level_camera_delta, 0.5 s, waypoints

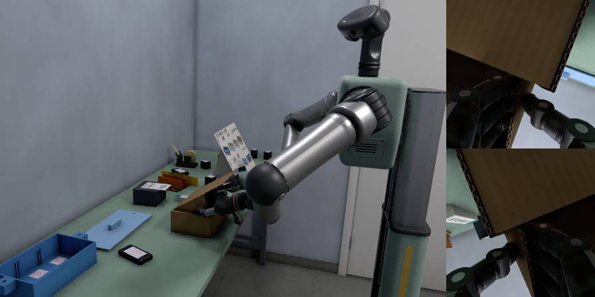R 0 505 1396, -93 37 -1, -12 -32 -94, 0, tips 0 -9 144, 23 5 146, 0 6 146, -23 8 147. L -61 506 1202, -78 36 51, -42 30 -86, 0, tips 0 9 144, 23 -5 146, 0 -6 147, -23 -8 147. Base. Camera 616, 1 23 97, 100 -3 0

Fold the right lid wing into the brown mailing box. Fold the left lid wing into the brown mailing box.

R500505502502500505501t500511495i500491495m500493497r500492497 L501506499501500505500t500488494i500510494m500508497r500509496 B500500500
